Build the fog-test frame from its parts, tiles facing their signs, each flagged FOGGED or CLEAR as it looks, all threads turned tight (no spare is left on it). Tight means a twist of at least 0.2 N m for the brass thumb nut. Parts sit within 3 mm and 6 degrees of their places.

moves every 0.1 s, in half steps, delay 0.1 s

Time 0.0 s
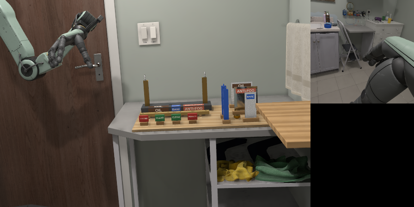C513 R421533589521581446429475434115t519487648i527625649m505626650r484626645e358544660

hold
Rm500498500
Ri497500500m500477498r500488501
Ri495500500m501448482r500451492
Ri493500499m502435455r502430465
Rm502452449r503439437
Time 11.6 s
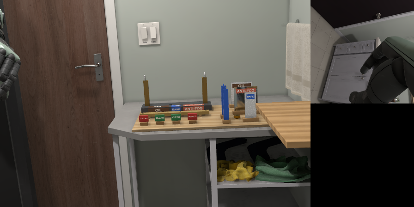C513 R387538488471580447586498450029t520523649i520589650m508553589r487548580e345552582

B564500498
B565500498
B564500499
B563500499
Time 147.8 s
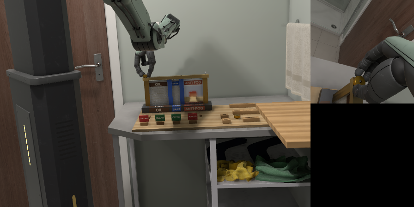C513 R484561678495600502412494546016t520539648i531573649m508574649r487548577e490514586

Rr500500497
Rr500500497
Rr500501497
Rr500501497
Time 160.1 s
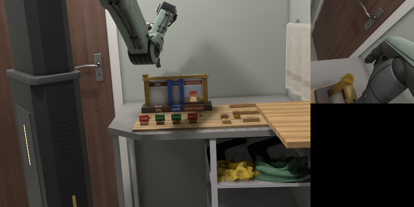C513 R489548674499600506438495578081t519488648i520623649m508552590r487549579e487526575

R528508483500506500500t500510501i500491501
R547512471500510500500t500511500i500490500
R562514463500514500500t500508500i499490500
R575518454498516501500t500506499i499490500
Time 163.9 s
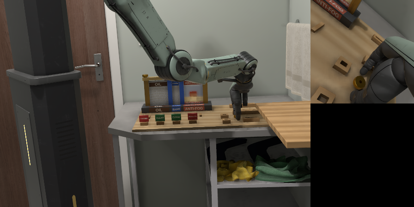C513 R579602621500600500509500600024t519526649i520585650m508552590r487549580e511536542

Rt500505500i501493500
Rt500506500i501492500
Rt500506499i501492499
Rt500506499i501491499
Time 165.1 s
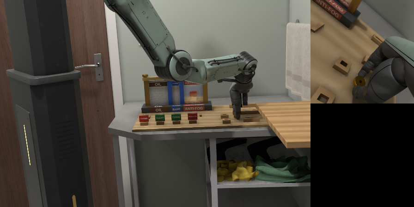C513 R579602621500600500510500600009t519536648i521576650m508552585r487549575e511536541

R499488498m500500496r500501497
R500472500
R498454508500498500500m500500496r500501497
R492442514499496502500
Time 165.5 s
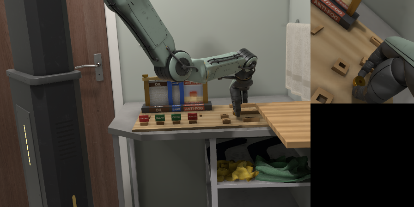C513 R578597621500600500509500600009t519536648i521576650m508552580r487550571e510536541

R487432525499494502500m500501497r500501497
R481422538500490500500
R475416547500488500500
R471416552499488502500m500501499r500501499
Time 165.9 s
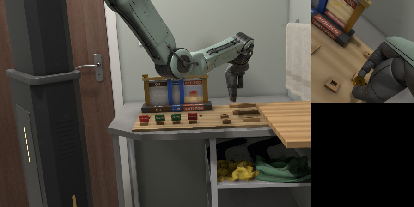C513 R575582628500600500503500600010t519536648i521576650m508553577r487551568e511535544

R473418555499488502500
R472420559500486500500
R469424562500486500500
R466428565499488502500
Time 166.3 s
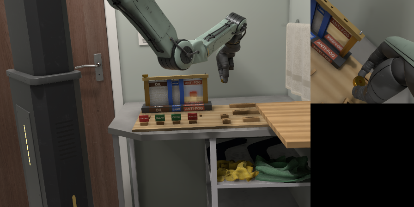C513 R569564641500600500493500600010t519536648i521576650m508554576r487552568e514529553

R464436571499488502500
R463444575500488500500
R460460580502486501500
R460478580502486501500
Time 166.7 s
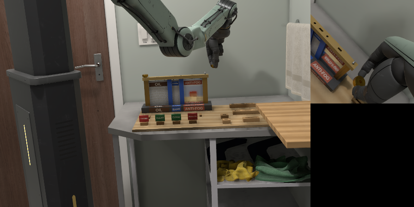C513 R560550657500600499484501599010t519536648i521576650m508554576r487552568e516520565

R468504566500490500500t503512497
R477524548500492500500
R486532527
R497526510
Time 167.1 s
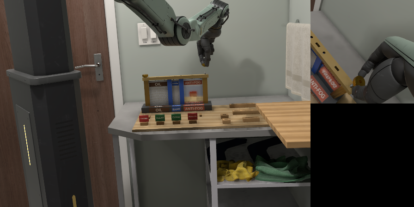C513 R553552670500600498476501597010t520536648i521576650m508554576r487552568e515511575

R500516500
R501508498
R500504500502500499500
R500502500
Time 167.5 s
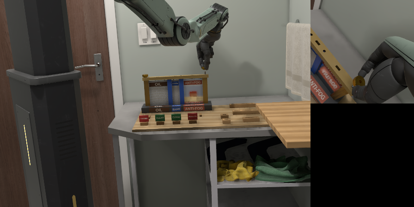C513 R553556671500600499476501597010t520536648i521576650m508554576r487552568e514511575

hold
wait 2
R501504498
R502508499501500498500
R502510501
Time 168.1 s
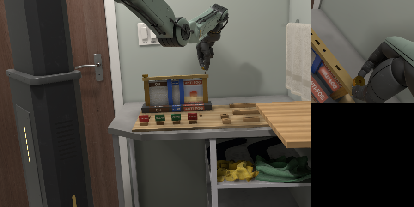C513 R553556671500600500476500597010t520536648i521576650m508554576r487552568e514512575

R500508500
R498508499
R500510500
R500510500
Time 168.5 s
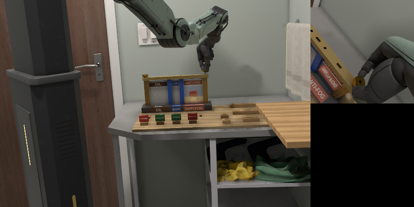C513 R553558671501600500476500597010t520536648i521576650m508554576r487552568e514512574

R500508500
hold
hold
R500502500t501512497m500500501r500500501
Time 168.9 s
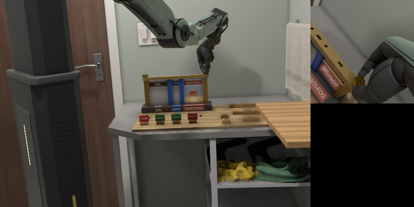C513 R554560671501600500476500597010t520535648i521575650m508554576r487552568e514513574

Rt500500499i500500499m500500502r500499502
Rt500495500i501505500m500500503r500499503
Rt496496500i505504500m500500503r500499503
Rt489500500i510500500m500500503
Rt484506500i514494500m500500503r500500502
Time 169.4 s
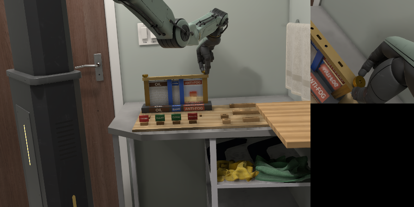C513 R554560671501600500476500597015t519532648i523579650m508554579r487551571e514513574

Rt485509500i513492500r500500502
Rt494509500i507491500m500500502
Rt503511500i498490499
Rt510513499i493487497r500500501
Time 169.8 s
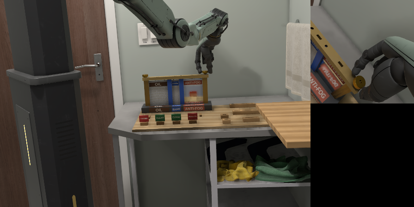C513 R553560671501600500476500597005t502539649i539572650m508554582r487550573e514513574

Rt512509500i493490497m500500501
Rt512508499r500500501
Rt512508498i494491496
Rt513508498i494491496m500500501
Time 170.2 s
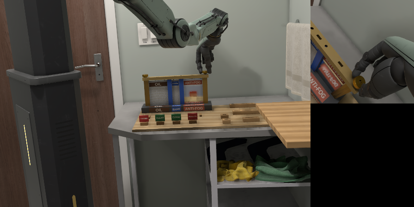C513 R554560671501600500476500597000t505542649i535569650m508554583r487550574e514513574

Rt514509497i493491495r500500501
Rt515510497i493491496
Rt515511496i493490495
Rt513513496i494489496
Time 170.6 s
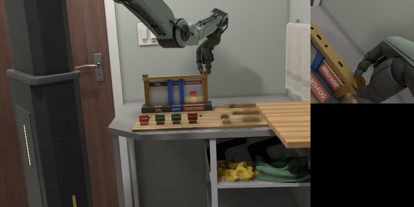C513 R553560671501600500476500597006t511538649i529572650m508554584r487550575e514513574

Rt511514496
Rt505500500i497501500
Rt503498500i498503500
Rt502496500i499505500
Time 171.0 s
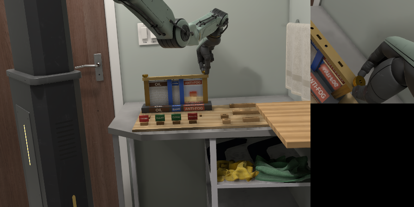C513 R554560671501600500476500597010t520535649i522575650m508554584r487550575e514513574

Rt499497500i501504500
Rt492499500i508501500
Rt484504500i514496500
Rt482508500i516492500
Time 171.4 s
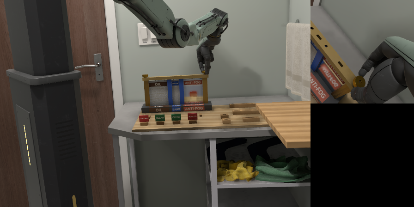C513 R554560671501600500476500597016t516532649i526579650m508554584r487550575e514513574

Rt488509499i510491499
Rt499511499i502490498
Rt508513499i495488497
Rt512513498i493487496
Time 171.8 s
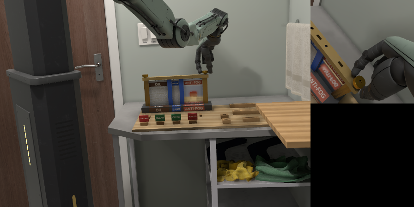C513 R554560671501600500476500597002t502541649i538570649m508554584r487550575e514513574

Rt512508500i494491498
Rt512507499
Rt513507499i494492497
Rt514508498i493492496
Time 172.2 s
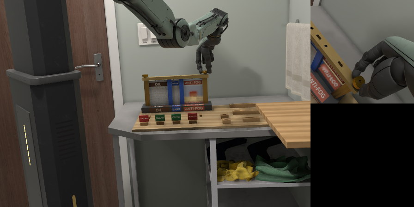C513 R554560671501600500476500597000t506542649i535568650m508554584r487550575e514512574

Rt514509497i492492495
Rt515511496i492491495
Rt514512496i493489496
Rt513514496
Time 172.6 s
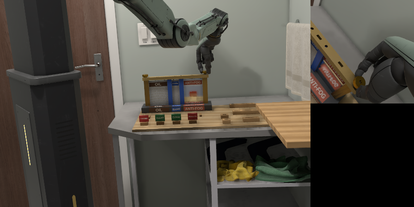C513 R553560671501600500476500597007t512537649i528573650m508554584r487550575e514513574

hold
Rt504499500i498502500
Rt502496500i498505500
Rt501495499
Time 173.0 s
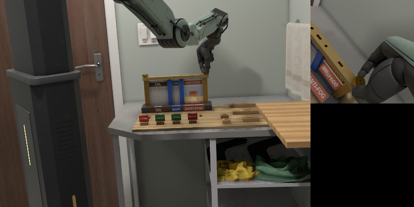C513 R554560671501600500476500597010t520535649i521575650m508554584r487550575e514513574

Rt495497499i505503499
Rt487502500i512498500
Rt482507500i516494500
Rt485509500i514492500
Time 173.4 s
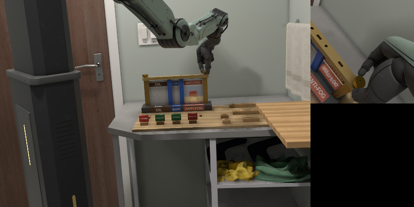C513 R554560671501600500476500597016t516531648i526579650m508554584r487550575e514513574

Rt495510499i506491499
Rt505512499i498488498
Rt511514499i493486497
Rt512509500i493490497
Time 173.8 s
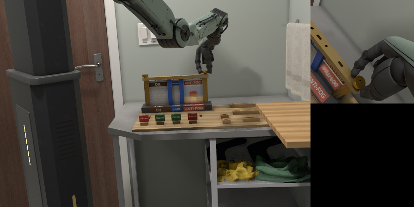C513 R554560671501600500476500597000t503542648i538568649m508554584r487550575e514513574

hold
Rt512508499i494492496
Rt513508498i493492496
Rt515508497i493492496
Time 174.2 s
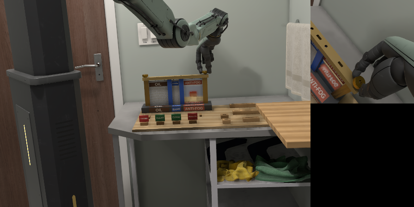C513 R554560671501600500476500597000t506542649i534569650m508554584r487550575e514513574

Rt515510497i492491496
Rt515511496i494489495
Rt513513496i494488496
Rt512514496
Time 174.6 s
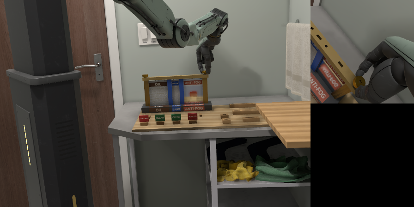C513 R553560671501600500476500597008t513536649i526574650m508554584r487550575e514513574

Rt505500500i497501500
Rt503497500i499504500
Rt501496499i499505499
Rt497497499i502503499
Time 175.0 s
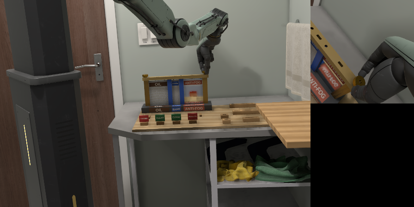C513 R554560671501600500476500597012t521534649i521577650m508554584r487550575e514513574

Rt489500500i509500500
Rt483505500i515496500
Rt483509500i516492500
Rt491510500i509491500
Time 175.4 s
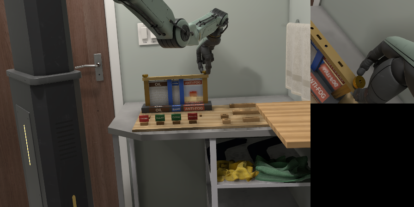C513 R554560671501600500476500597014t511533649i529578650m508554584r487550575e514513574

Rt501511500i500489499
Rt509513499i493487497
Rt511513498i492487496
Rt512508499i494491497
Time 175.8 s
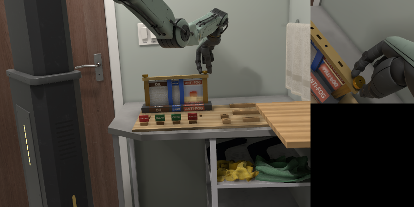C513 R554560671501600500476500597000t504542649i537568650m508554584r487550575e514513574

Rt513507499
Rt513508498i494491496
Rt514509498i493491496
Rt515510497i493491495
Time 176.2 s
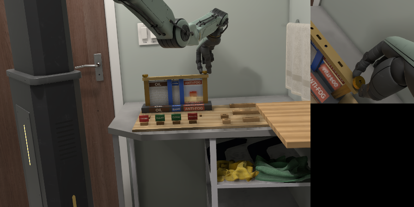C513 R554560671501600500476500597002t506540649i534569650m508554584r487550575e514512574

Rt515511496i493490495
Rt514513496i494489496
Rt513514496
hold
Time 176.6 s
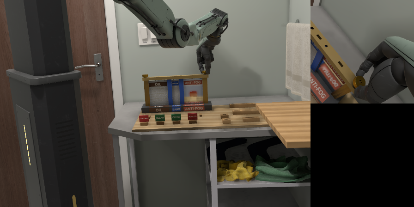C513 R554561671501600500476500597009t515536649i524574650m508554584r487550575e514513574

Rt503498500i498502500
Rt501495499i498505499
Rt499495499i499505499
Rt493498500i506502500
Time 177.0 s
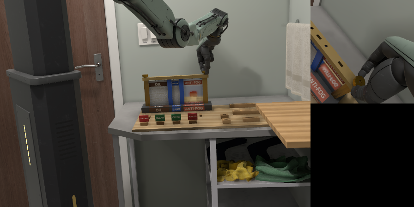C513 R554560671501600500476500597013t521533649i521577650m508554584r487550575e514513574

Rt486503500i514498500
Rt483508500i517493500
Rt487510500i512491500
Rt496510500i503490499
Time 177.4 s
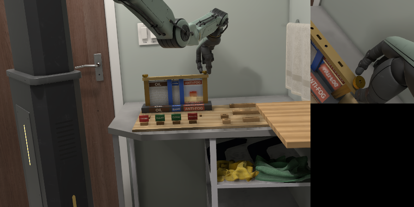C513 R554560671501600500476500597012t508534649i534577650m508554584r487550575e514513574

Rt506512499i495488498
Rt511513498i492486496
Rt512508499i494491497
Rt512508499
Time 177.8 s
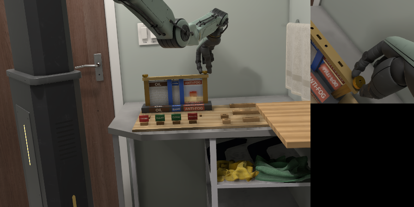C513 R554560671501600500476500597000t504542649i536568650m508554584r487550575e514513574

Rt513508499i495492497
Rt514508498i494492496
Rt514509497i492492496
Rt515510496i493491495
